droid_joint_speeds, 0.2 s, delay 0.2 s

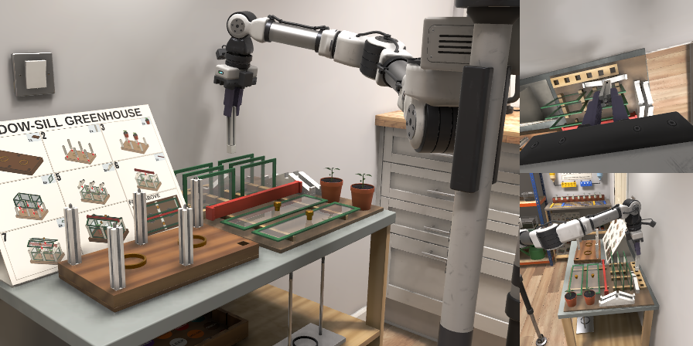R joints 47 104 -84 69 97 -91 23, 881 -126 224, 18 0 -98, 0 -100 0, 17. Torso joints 604. Base. Camera -202 957 446, 65 -72 -25, -74 -67 1

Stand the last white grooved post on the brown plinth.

[0.27, 0.10, 0.14, 0.86, 0.17, 0.04, 0.62, 1.00, -0.001, 0.000, 0.000, 0.00]
